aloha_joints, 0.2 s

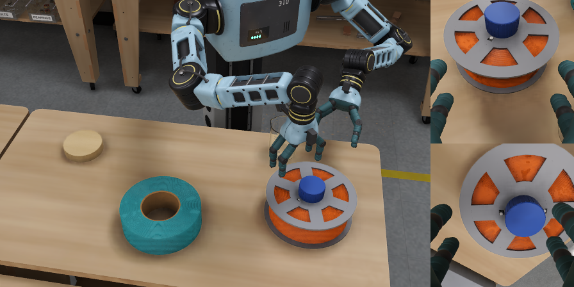R joints 81 27 -60 73 -106 111 126, 561 -168 190, 0 0 -100, -10 100 0, 90, tips 19 -53 130, 19 53 131, -19 53 131, -19 -53 131. L joints 39 40 -50 125 -136 56 -72, 486 -2 146, 53 -65 -54, -77 -64 0, 101, tips 18 59 131, 19 -58 131, -19 -58 131, -19 58 131. Torso joints 832. Base. Camera 1307 -722 1089, -67 30 -68, 42 91 -1
[0.685, 0.698, -0.881, 2.186, -2.378, 0.973, -1.262, 0.91, 0.018, 0.059, 0.131, 0.019, -0.058, 0.131, -0.019, -0.058, 0.131, -0.019, 0.058, 0.131, 1.413, 0.466, -1.053, 1.280, -1.855, 1.943, 2.197, 0.81, 0.019, -0.053, 0.130, 0.019, 0.053, 0.131, -0.019, 0.053, 0.131, -0.019, -0.053, 0.131, 0.832, 0.000, 0.000, 0.000]

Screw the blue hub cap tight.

done
